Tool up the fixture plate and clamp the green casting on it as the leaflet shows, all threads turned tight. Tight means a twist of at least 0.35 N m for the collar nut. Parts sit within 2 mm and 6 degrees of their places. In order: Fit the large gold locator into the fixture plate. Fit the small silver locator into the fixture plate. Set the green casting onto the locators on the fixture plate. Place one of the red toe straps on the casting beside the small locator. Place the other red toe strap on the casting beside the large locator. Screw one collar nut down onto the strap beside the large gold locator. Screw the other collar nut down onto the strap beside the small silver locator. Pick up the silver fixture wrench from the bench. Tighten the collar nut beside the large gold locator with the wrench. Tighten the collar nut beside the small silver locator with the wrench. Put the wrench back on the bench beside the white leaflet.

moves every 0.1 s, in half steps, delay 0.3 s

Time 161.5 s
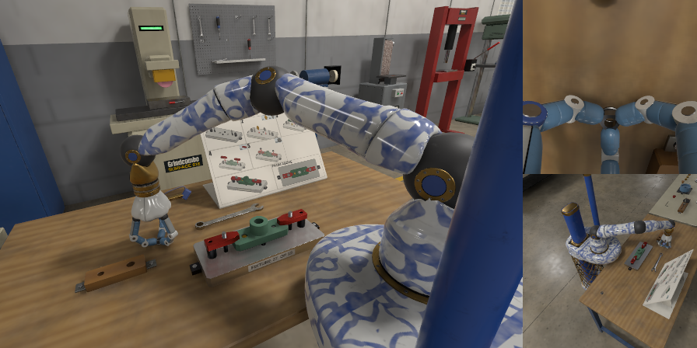C524 R429612396500600500503500400014t500485632i513507631m488507631e505519394

R501456498499500502500e516476504
R510440496505500513500e538448513
R518438492513500527500
R527444492519500538500
R531456489520502545500
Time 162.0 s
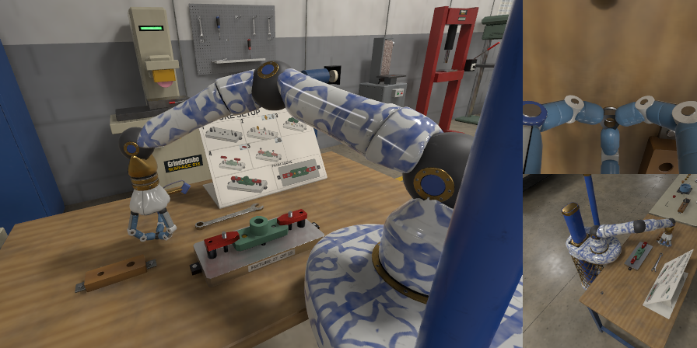C524 R429606396498600500503501400013t500485632i513507631m488507631e507516395

R531470487520502545500
R531478487519500543500
R524484490515500532500
R517488490508500523500
R509494493504500512500
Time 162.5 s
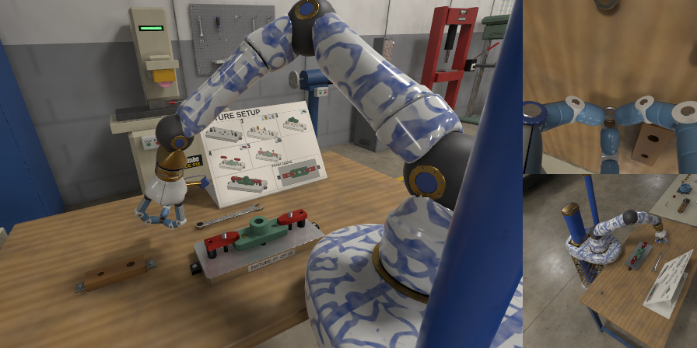C524 R434594394466593516500517401013t500485631i512507631m488507631e524491393

R506496496501500507500
R503498499502500505500
R503498499504500506500
hold
hold
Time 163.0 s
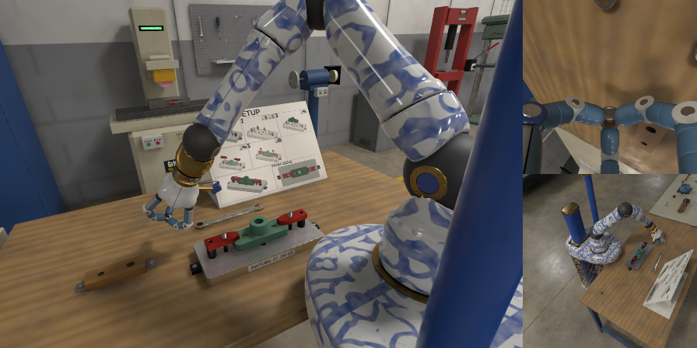C524 R438591392449583522496524403013t500486631i512507631m488507631e527481384

hold
hold
B496502500
B488507500
R501498498 B479513500
B472517500
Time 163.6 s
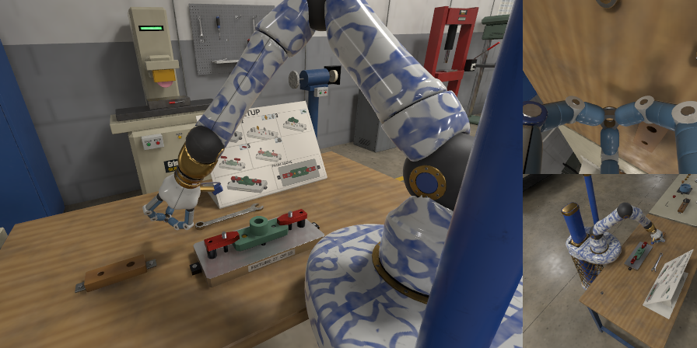C524 R438591392447581524496525403013t500486631i512507631m488507631e528481385

B467520500
B464522500
B463523500
B463523500
B466520500
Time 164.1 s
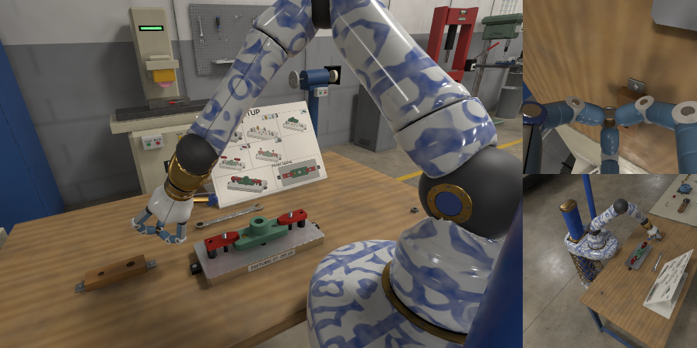C524 R437591377447581524496525403013t500486631i512507631m488507631e527481371

B472517500
R501500503499500502500 B480512500
R499500502 B488507500
hold
hold
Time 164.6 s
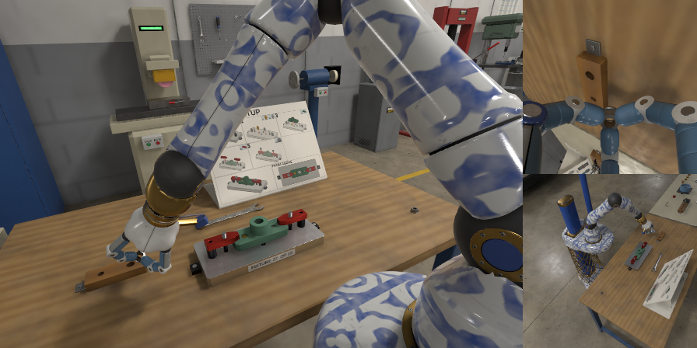C524 R435591357447581524496525403013t500486631i512507631m488507631e525481351

hold
hold
R503484519502494490500
R504466538503486482500e510476476
R510460554505476476500e535498521
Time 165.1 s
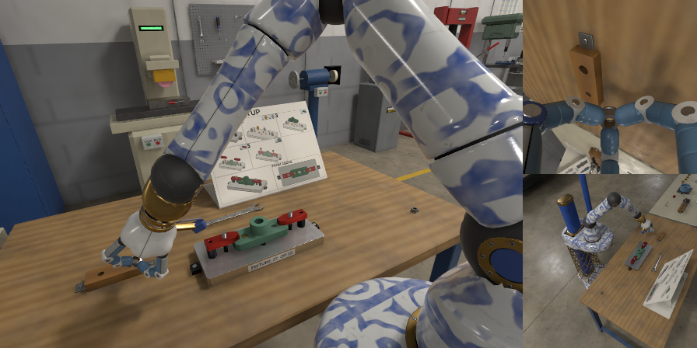C524 R435591355446581524496525403013t500486631i512507631m488507631e525481348

R527470565508468471500e548524561
R541478569507462466500
R566482560503456460500
R596490551499452454500
R615498537492452451500
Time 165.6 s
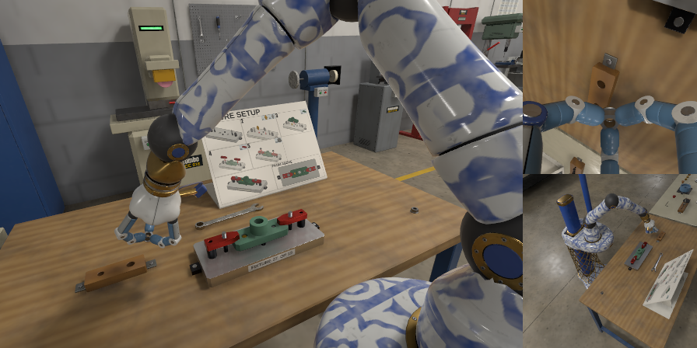C524 R439584367459589520518529406013t500486631i512507631m488507631e531480350

R616508522485458453500
R602518510486466462500
R581526503490474472500
R550532499494486482500
R522534500
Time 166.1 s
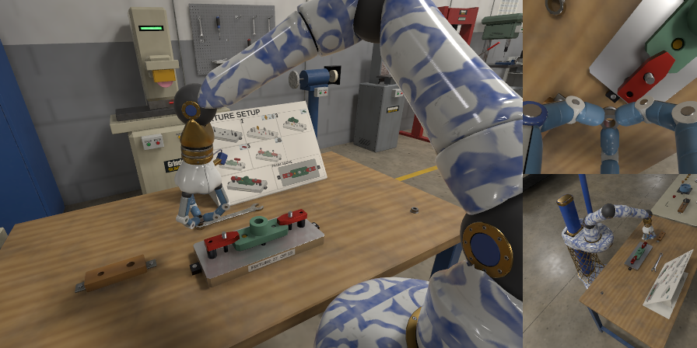C524 R466583377491600504561509421013t500486631i512507631m488507631e544487363

R504522500
R500508500
hold
hold
R500508504
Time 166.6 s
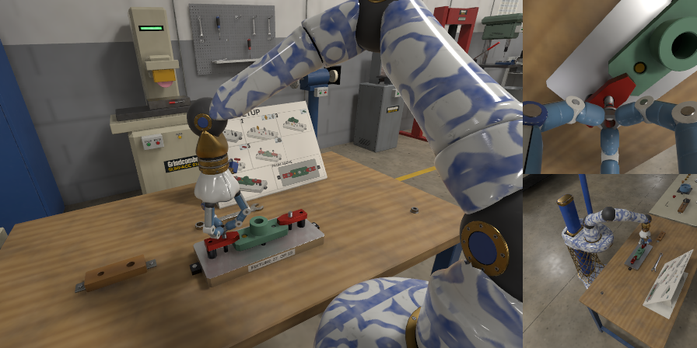C524 R475590377501600500568500427013t500486631i512507631m488507631e547490366

R501516507
R501520507
R501518503e500516511
Re501512509
R500504500
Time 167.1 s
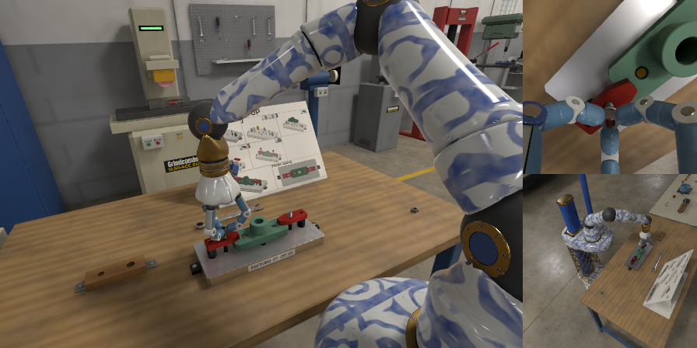C524 R475593378501600501568500427013t500486631i512507631m488507631e546491367

hold
hold
R502504501498526499500
R502504501498556499500
R502504501501588498500
R502504501501610498500
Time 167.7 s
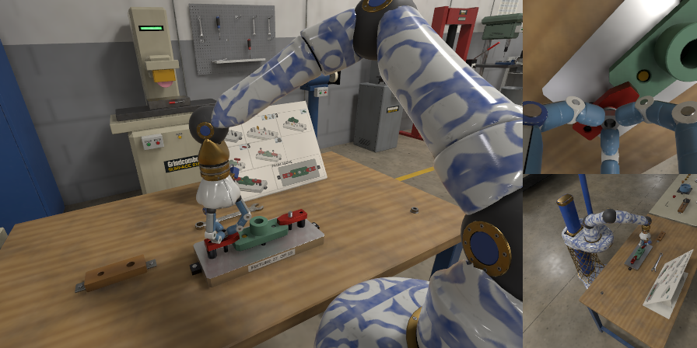C524 R475594378501600501568500426013t500486630i512507631m488507631e546493368

R502504501501622498500
R502504501500624500500
R502504501500624500500
R502504501499622497500
R502504501499624497500e479486478
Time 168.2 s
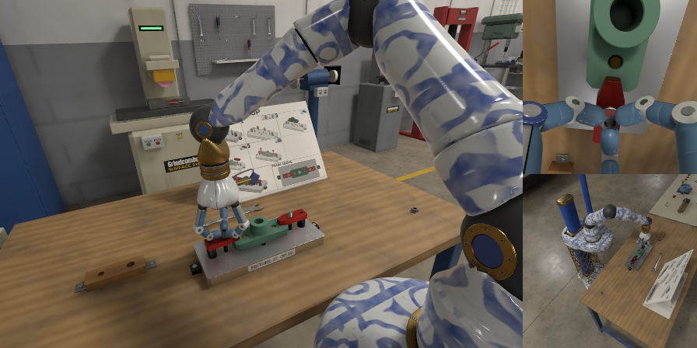C524 R475594378501600500495500400013t500486630i512507631m488507630e542488363

R502504501499624497500t500504499i492497496m507497497
R502504501501624498500
R503504499501624498500
R503506499500622500500
R503506499500624500500
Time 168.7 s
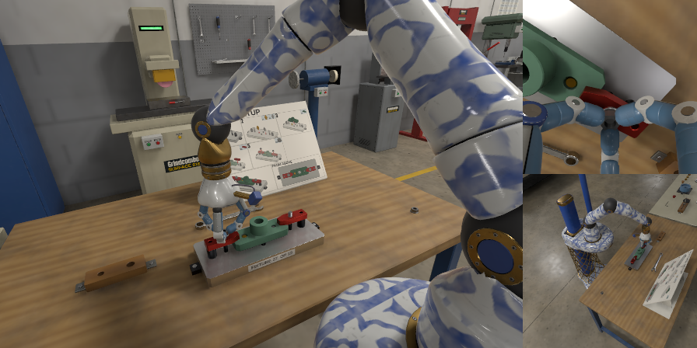C524 R475594379500600499413499450013t500486630i512507631m488507630e537483356

R503506499499624497500
R501506498499624497500
R501506498501624498500
R501506498501624498500
R501506498501622498500
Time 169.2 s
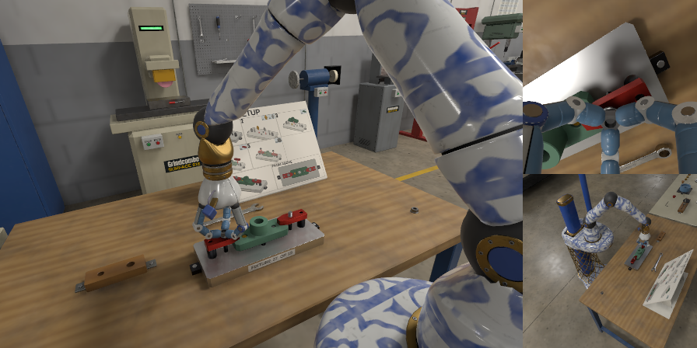C524 R475594379498600500417499556012t500486631i512508631m488507631e530478348

R500506500500622500500
R500506500500624500500
R500506500501626498500e476502479
R500506500499624497500
R500506500499624497500
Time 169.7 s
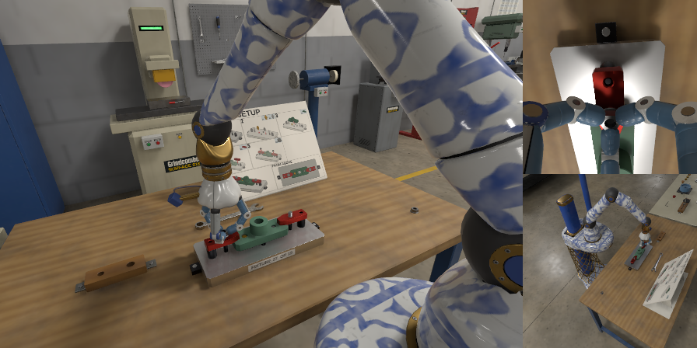C524 R475594379499600501524499597012t500486631i512508631m488507631e523477340

R500506500501622498500
R500506500501622498500
R500506500501624498500
R500506500499620497500
R500506500499596497500
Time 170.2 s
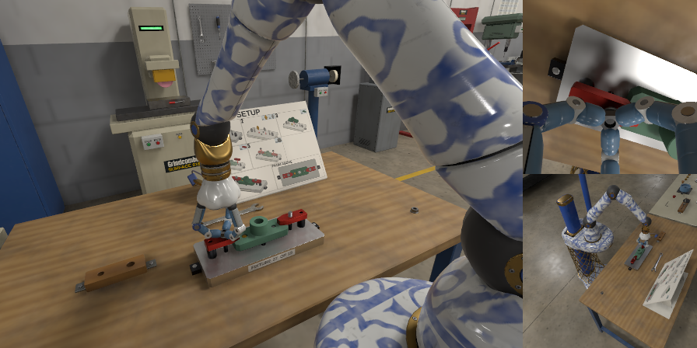C524 R475594379500600501595500532012t500486631i512508631m488507631e517477334

R500506500501568498500e472512478
R500506500501536498500
hold
hold
Rt500502499i494497496m505497497
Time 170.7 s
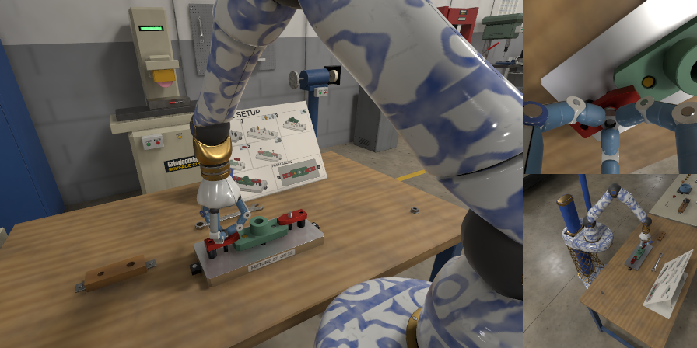C524 R475594379501600500576500435012t500486631i512508631m488507631e510479327

R500504500t500501500i498499499m502499499e490506494
Rt500499500i501500500m499500500e487506490
R500504500500492500500i501501500m499501500
R500506500500474500500t500498500i502501500m498501500
R500506500498452499500t500497500i502501500m498501500
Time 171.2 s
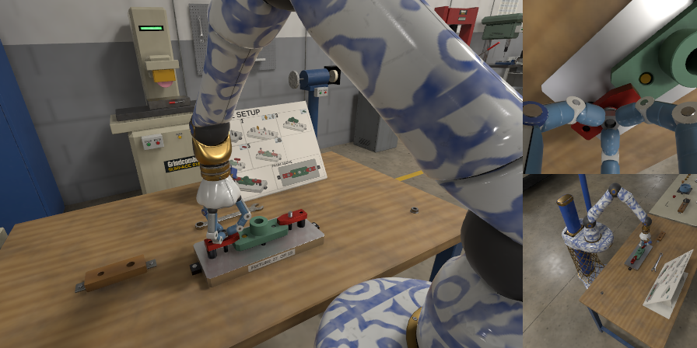C524 R475594379501600500573500431013t500486631i512508631m488507631e509479326

R501504498497422501500t500495501i504502501m497502501
R503504499497398501500t500495501i505502501m497503501
R503502499499386502500t500496502i504501502m498502501
R501500498498384504500m498501501
R500498500497384503500
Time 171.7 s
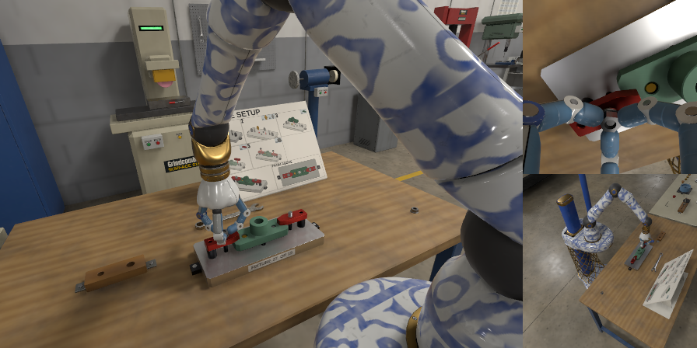C524 R475594379502600500591499460018t500483630i514510630m485509630e510479327

R500498500497386501500t500499501m498500501
R500498500499386502500i501500501
R500500500499386502500
R502500501497386501500
R500500500497384501500
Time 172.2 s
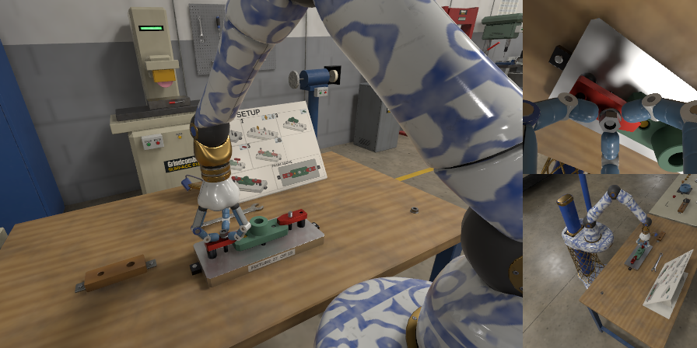C524 R475595378501600500581499559025t500479632i518511632m483510632e516478334

R500500500497384503500
R500500500497386501500
R502500501499386502500
R500500500499386502500
R500498500497386501500
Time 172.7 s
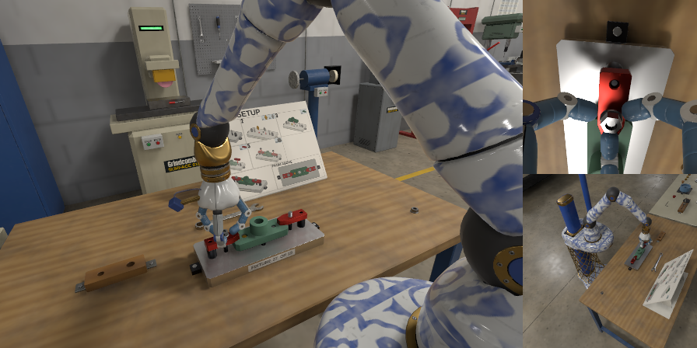C524 R475595378501600500488500599027t500479632i519511633m482510632e522477340

R500500500497386501500
R500500500497386501500
R500500500499386502500
R500500500499386502500
R500500500497386501500
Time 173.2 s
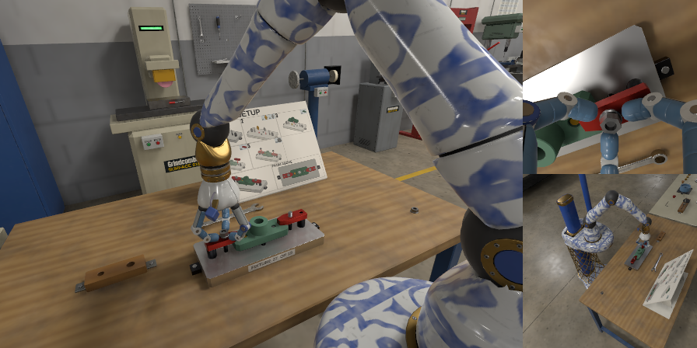C524 R475595378501600500408501540027t500479632i519511633m482510632e527478346

R500500500497386501500
R500500500499386502500
R501500498499384502500
R501500498499384502500e529520534
R500500500499386502500
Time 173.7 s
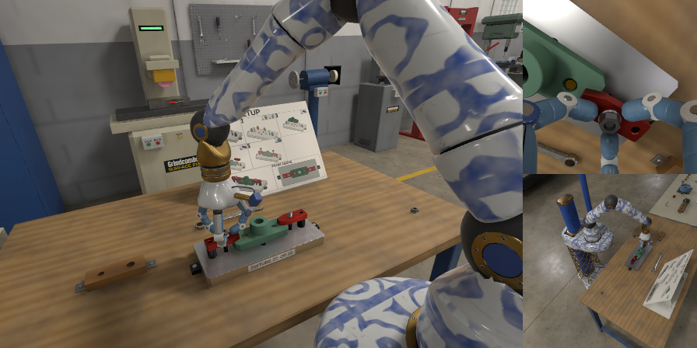C524 R475595378501600500420501441027t500479632i519511633m482510632e533481353

R500500500499386502500
R500502500497386501500
R500502500497390501500
R502500501499412502500
R502500501499438502500e520520519
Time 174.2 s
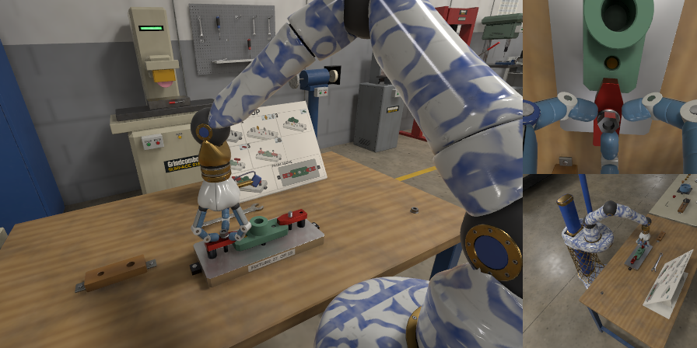C524 R475595378500600500512500401027t500479632i519511633m482510632e540486361

R500500500499468502500
hold
hold
hold
R500500500500500500500
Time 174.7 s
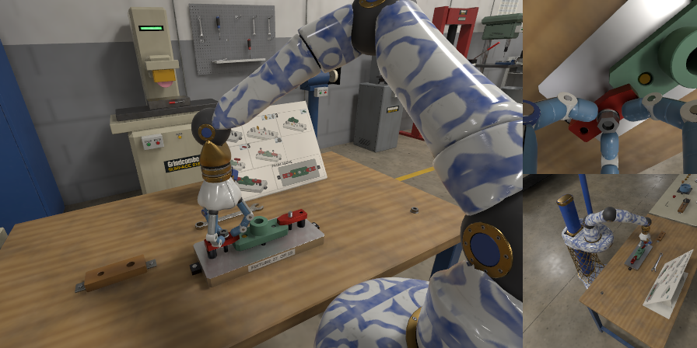C524 R475595378500600499573499431027t500479632i519511633m482510632e545491366

hold
Rt500505500i496498500m504498500
hold
Rt500505500i496498500
Rt500499500i496498500m504498500
Ri496497500m504498500
Ri500500499
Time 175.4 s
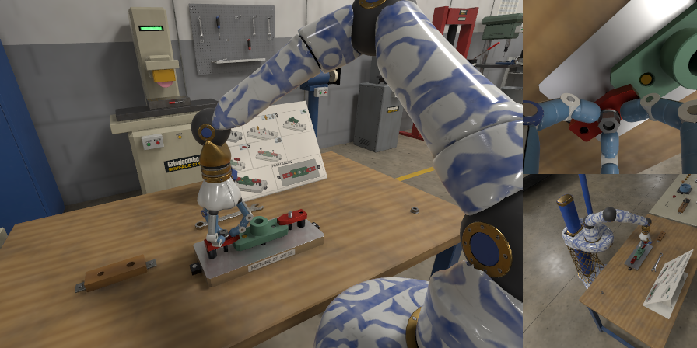C524 R475595378500600499573499432021t500482632i516509633m484509632e545491366

Rt500502499i498499498m501499499
Rt500505497i494497495m505498496
Rt500506498i493496496m505497496
Rt500504498i495497497
R500500500500514500500t500502499i497497499m502498499
R500498500503538499500
R499498502503568499500
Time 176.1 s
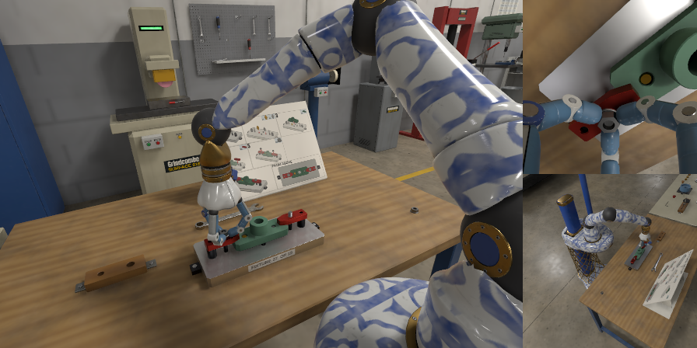C524 R475595378500600499573499432015t500483631i513508631m488507631e545491366

R499498502501596498500
R499496502500610500500i498498498m502497498
R499498502501616498500e481480477
R501498503501618498500
R501498503501618498500
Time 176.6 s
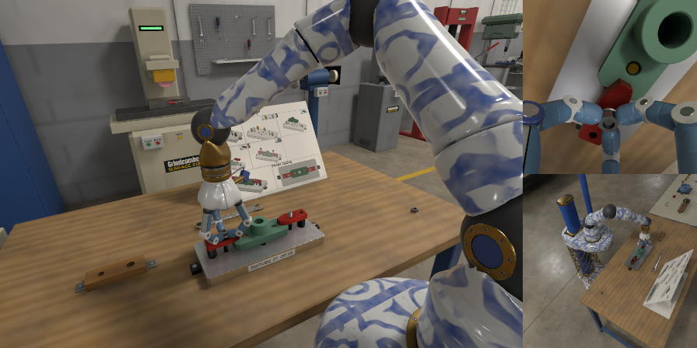C524 R475595378500600500535500406015t500483632i512507632m488508632e542488363

R502498501501616498500i497498498m502496498
R502498501501616498500
R502498501501616498500
R504498502500616500500
R504498502500616500500m502495498
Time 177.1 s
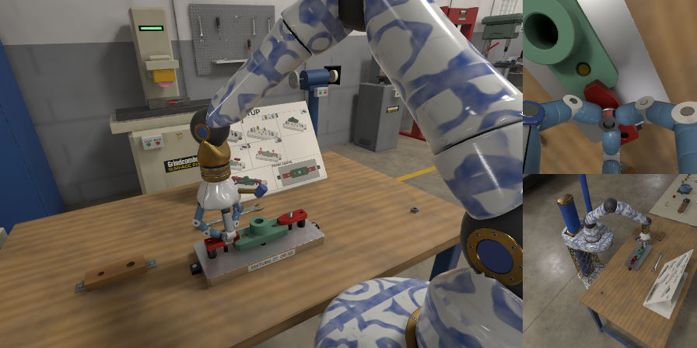C524 R475595378500600500435500424015t500483632i512508632m488509632e536483356

R504498502499618497500
R502498501499618497500
R503498499501616498500
R504498500501616498500
R504498500501618498500
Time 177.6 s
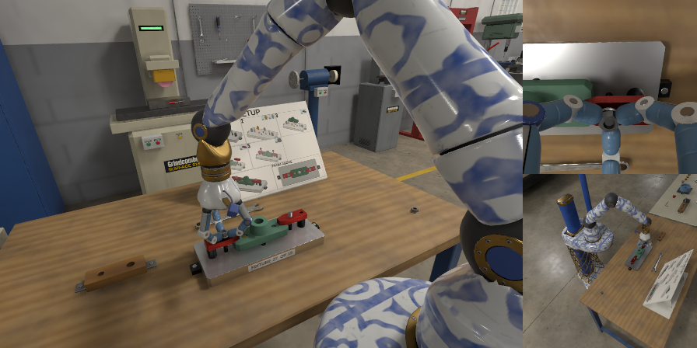C524 R475595379500600500402500519015t500484631i512508632m488508632e530479349

R503498499501616498500
R503498497501616498500i497499497
R503498497501616498500
R503498497501618498500
R501498498500618500500
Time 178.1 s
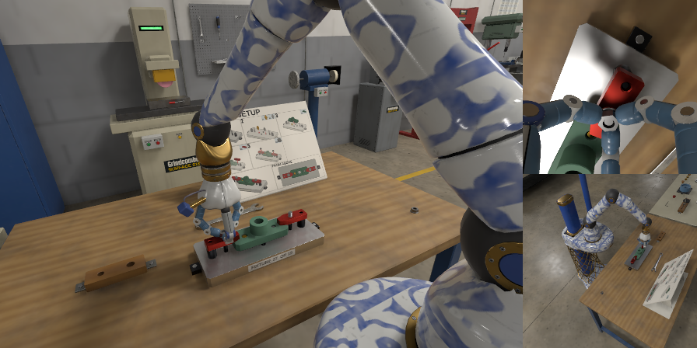C524 R475594379500600500469500595015t500483632i512508632m488508632e524478342

R501498498500616500500e482500480
R501498498501616498500
R501498498501616498500m502496497
R499498497501616498500
R498498499499618497500
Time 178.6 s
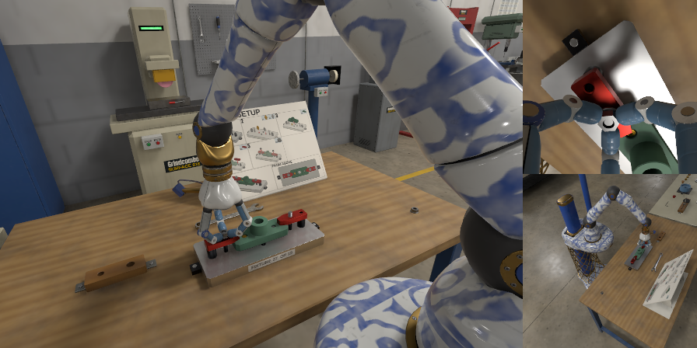C524 R475594379499600500560500580015t500483632i512508632m488508632e518477336

R500498500499616497500
R500498500501616498500i497498498m502495497
R500498500501602498500
R500498500501578498500
R499498502501548498500e480508481
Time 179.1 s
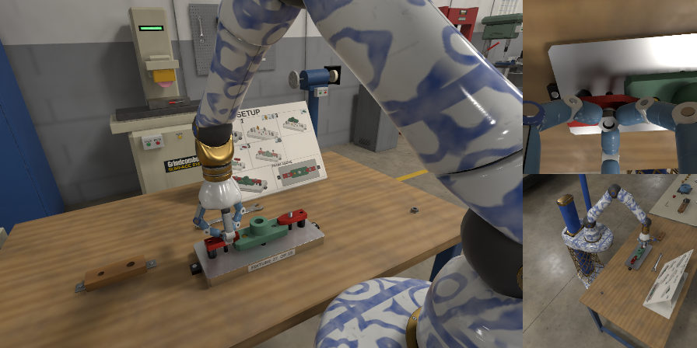C524 R475594379500600500599500486015t500483631i512508632m488508632e512478329

R499498502501522498500t500502500
hold
Ri498498498
hold
Rt500501500i499499499m501498499
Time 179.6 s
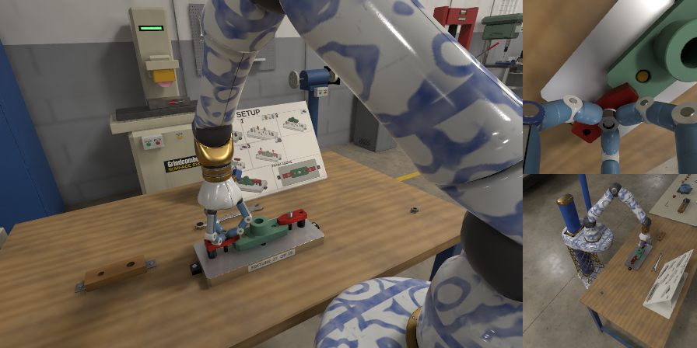C524 R475594378500600500566500425015t500483631i512508632m487508632e507480324

R500496500t500499500i500499500m500499500e496502494
R500496500500496500500i501500500m499500500e492504492
R500498500500494500500t500498500i502501500m498501500e494504493
R502498501500482500500t500497500i502501500m498501500e498502499
R500500500500462500500t500497500i503502500m497502500
R500500500499434502500i504502500m496502500
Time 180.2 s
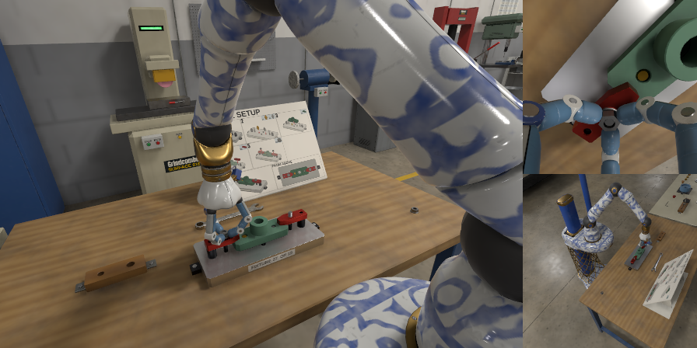C524 R475594378500600501566500425017t500483632i513509633m487508633e506481323

R502500501499406502500
R502500501499390502500t500499501
R500498500499384502500i502500500
R500498500499384502500
R500498500499384502500
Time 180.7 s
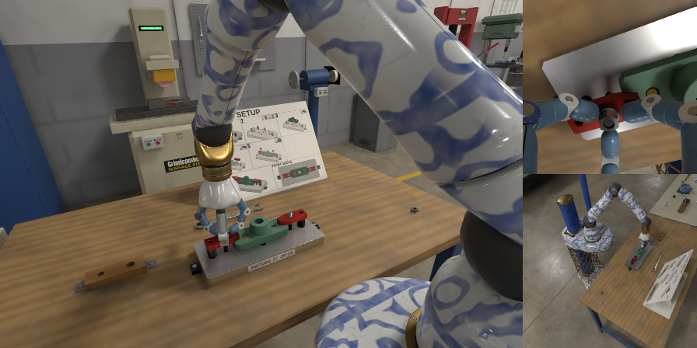C524 R475594379500600500596500472025t500480632i517511633m482510633e508480325

R500498500499384502500
R500498500499382502500
R500500500499382502500
R500500500499384502500
R500500500499384502500
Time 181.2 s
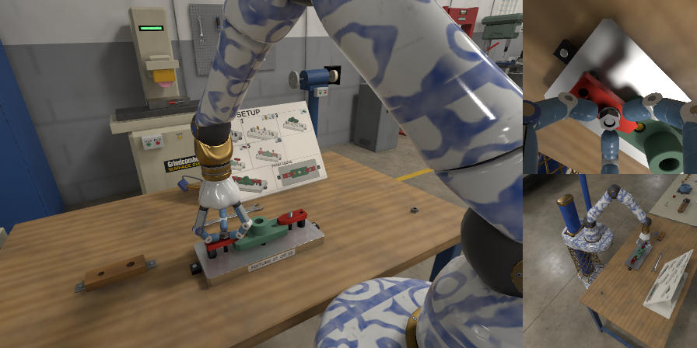C524 R475594379500600500578500562027t500479633i519511633m482511633e514478332

R500498500499384502500
R500498500499384502500
R500500500499384502500
R502500501499384502500
R500500500499384502500
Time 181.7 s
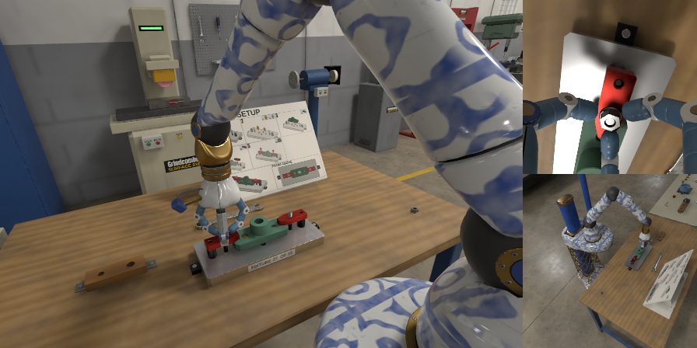C524 R475594379500600500473500596027t500479633i519511633m482511633e520477338

R500500500499384502500
R500500500499384502500
R500500500500382500500
R500500500500382500500
R500500500499384502500
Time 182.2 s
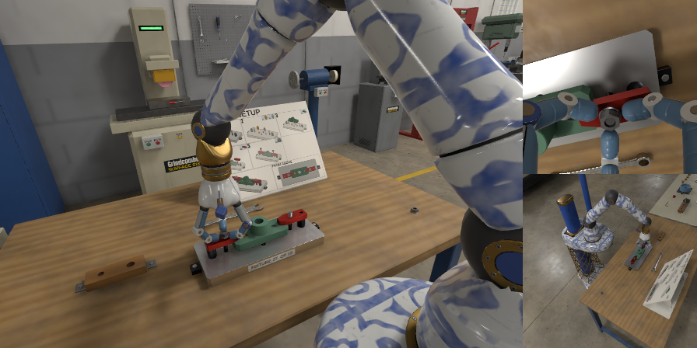C524 R475594379500600500403500523027t500479633i519511633m482511633e526478344

R500500500499384502500
R500500500499384502500
R500500500499384502500
R500500500499384502500
R501500498499384502500
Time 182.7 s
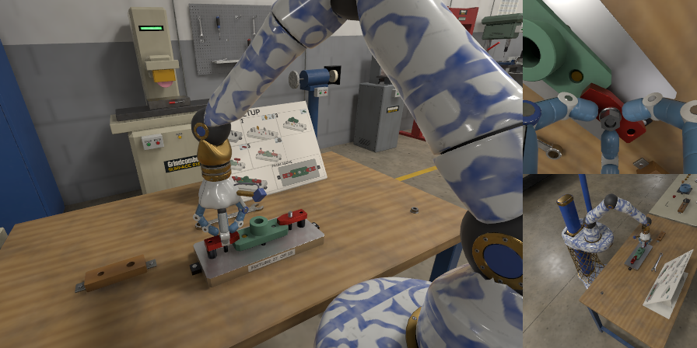C524 R475594379500600500426500433027t500479633i519511633m482511633e532480351

R501500498499384502500
R502500501499382502500
R500500500499398502500e529528534
R500500500499422502500
R500500500502452501500
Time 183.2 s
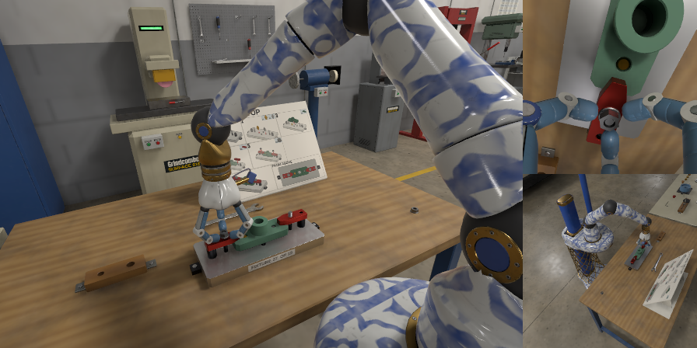C524 R475595378500600499523499403027t500479633i519511633m482511633e539484359

R500500500502480501500
R501500498500496500500
hold
R500500500
Rt500506500i496497500m504497500
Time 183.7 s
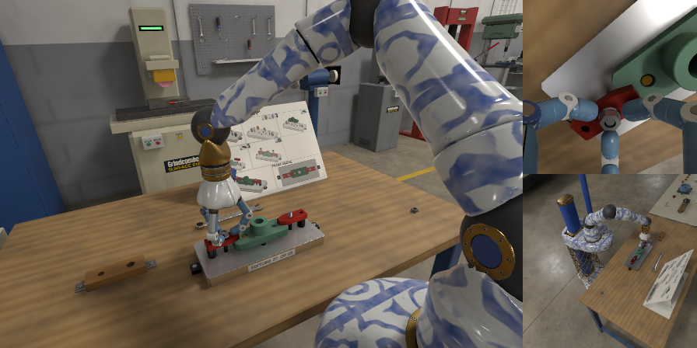C524 R475595378500600500575500433027t500479633i519511633m482511633e543489364

hold
Ri496497500m505497500
Rt500504500i495498500m505497500
Rt500499500i495498500m505498500
Ri495498500m500500499
Rt500502498i496498497m504498497
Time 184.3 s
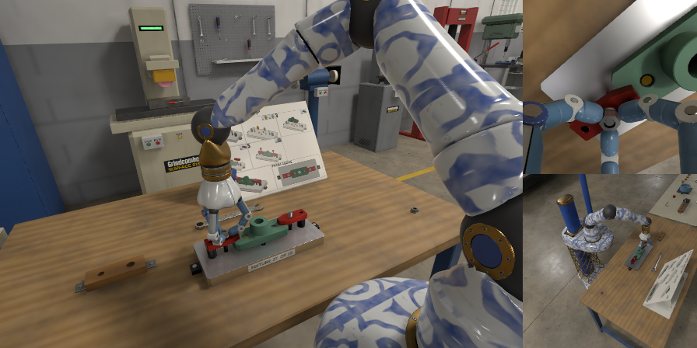C524 R475595378500600500574500433018t500484633i515508633m485508633e543489364

Rt500506496i493497494m507496494
Rt500508495i491495492m511494492
Rt500507496i492496494m509495494
R500500500500514500500
R500500500500540500500
R501500498500570500500
R501502498501596498500
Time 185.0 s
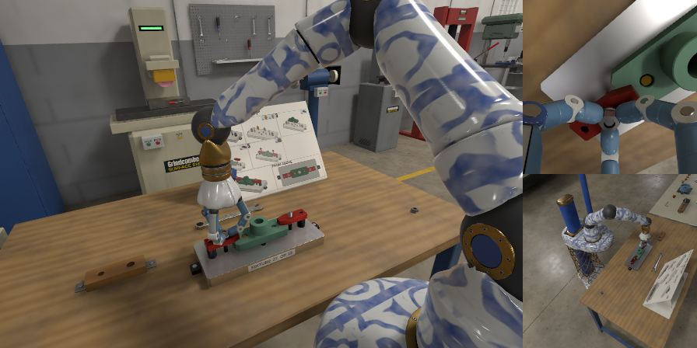C524 R475595378500600500574500433016t500484633i513508633m486508633e543489364

R501502498501612498500i490495493m510493493
R501502498501618498500
R503502499500620500500t500507496i490496493
R503502499500620500500
R502502501499618497500e479488478
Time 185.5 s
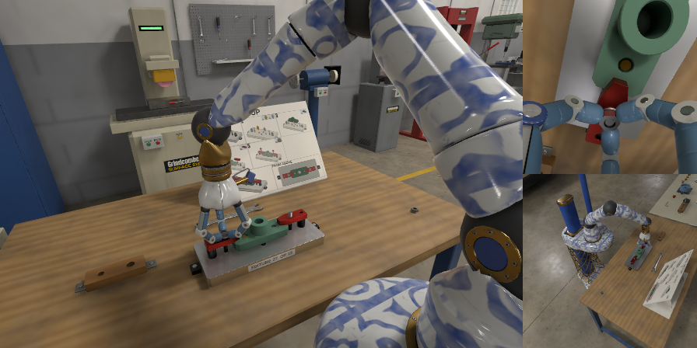C524 R475595378500600500516500401016t500484633i514507633m487508633e539485359

R500502500499618497500
R501502498499618497500
R503502499501620498500
R502502501501620498500
R502500501501618498500
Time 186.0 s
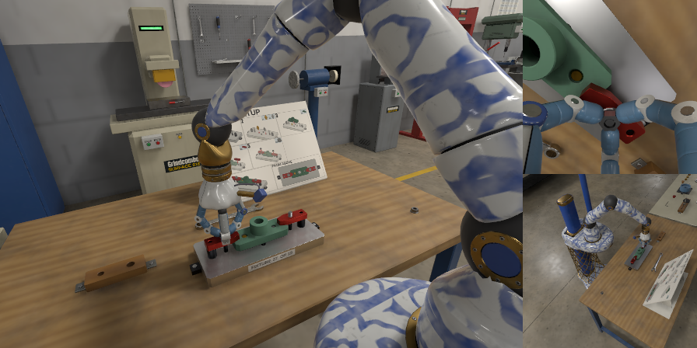C524 R475595378499600500420500440016t500484633i514508633m487508633e533480352

R502500501501618498500
R502502501501618498500
R502502501500618500500
R502500501500618500500
R503502499501618498500
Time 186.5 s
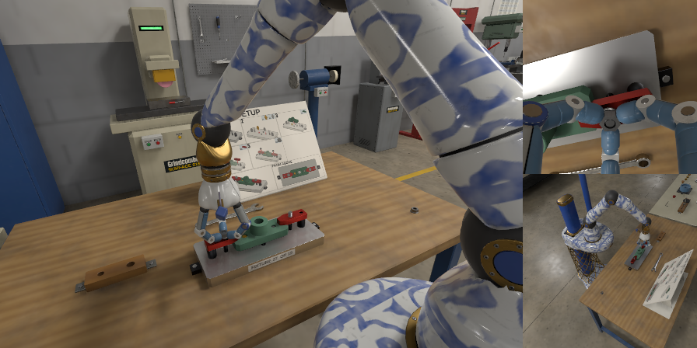C524 R475595378500600501409500542015t500485633i514508633m487508633e526478344

R503502499499618497500
R503502499499618497500
R503502499501620498500
R503502499501620498500
R503502499501618498500
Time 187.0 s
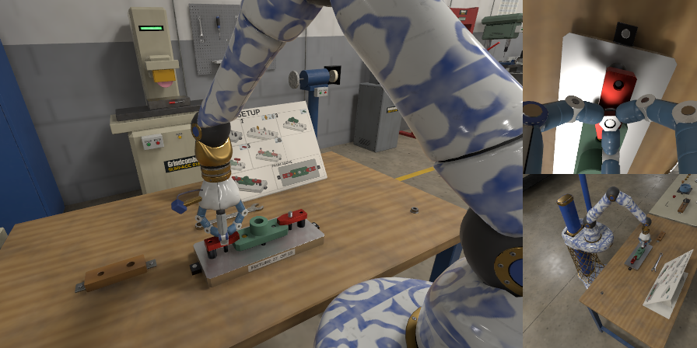C524 R475595379500600500484500599015t500485633i514508633m487509633e520477338

R503502499499618497500i489497494
R501502498499618497500
R501502498500618496500
R503502499500618496500
R503502499501618498500
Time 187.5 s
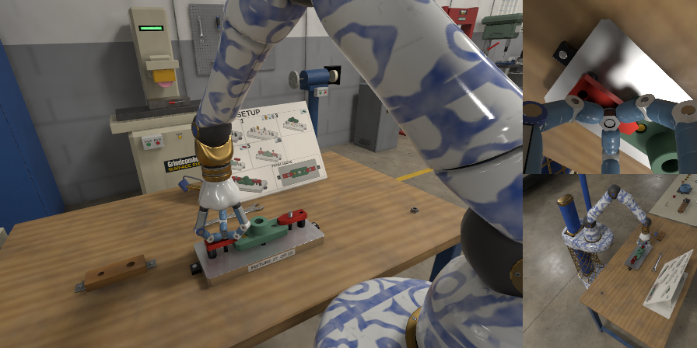C524 R475594379500600500586500551015t500484633i514507633m487508633e514478332

R503502499501618498500
R501502498499604497500
R501502498499578497500
R501502498501548498500
R501502498501522498500
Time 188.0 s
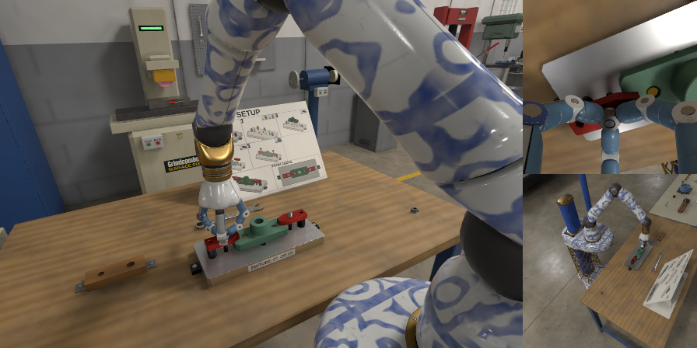C524 R475594379499600500586500448015t500484633i514507633m487508633e508480325

hold
hold
R503500499t500505497i492498496m507494494
Rt500502499i497499499m503498498e493504495
R501500498500496500500t500499500i501500500m500501500
